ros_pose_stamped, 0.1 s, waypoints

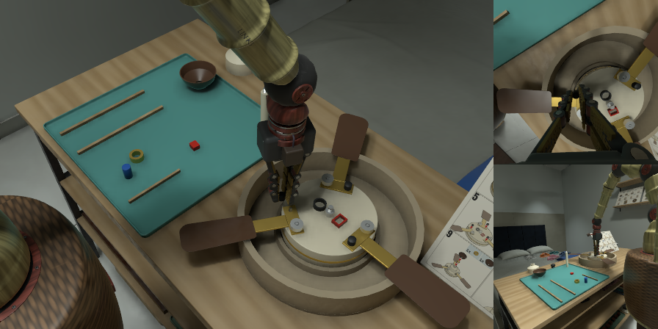R 551 -97 117, 0 1 -100, 93 -37 0, 13. Base. Camera 134 -542 868, 40 54 -74, 79 -61 -1
pose: {position: {x: 0.5511, y: -0.0969, z: 0.1175}, orientation: {x: -0.827, y: -0.562, z: -0.004, w: 0.004}}
gripper: {position: 0.0134}
base: {forward: 0.0000, left: 0.0000, turn_left: 0.000}

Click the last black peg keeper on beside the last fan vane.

pose: {position: {x: 0.5587, y: -0.1135, z: 0.1142}, orientation: {x: -0.827, y: -0.562, z: 0.000, w: -0.001}}
gripper: {position: 0.0000}
base: {forward: 0.0002, left: 0.0003, turn_left: 0.000}
